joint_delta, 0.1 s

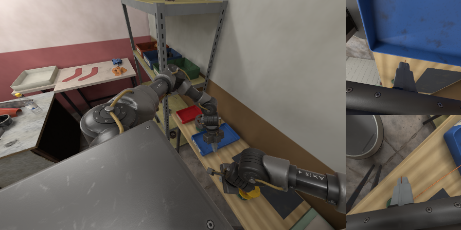R joints 87 -12 -121 103 -58 -21 -121, 385 61 892, 16 13 -98, 58 79 20, 0. L joints 79 41 -113 96 -39 8 42, 485 193 880, -6 -48 -87, 98 -20 5, 0. Torso joints 837. Base. Camera 95 67 1532, 38 57 -73, 83 -55 0

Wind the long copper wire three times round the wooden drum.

R508529467593487479421500 L516467490469492489451501 B500500500
